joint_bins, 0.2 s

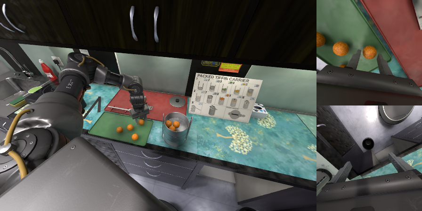R joints -5 132 -6 120 -57 30 128, 355 -524 327, 0 0 -100, 0 100 0, 110. L joints 93 52 -123 102 -60 -4 17, 469 407 40, 0 0 -100, 86 -51 0, 48. Torso joints 803. Base. Head 33 44. Camera 119 44 663, 61 39 -69, 54 -84 0

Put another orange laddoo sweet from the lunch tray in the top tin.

128 128 128 128 128 128 128 255 128 128 128 128 128 128 128 79 128 128 128 128 128 128
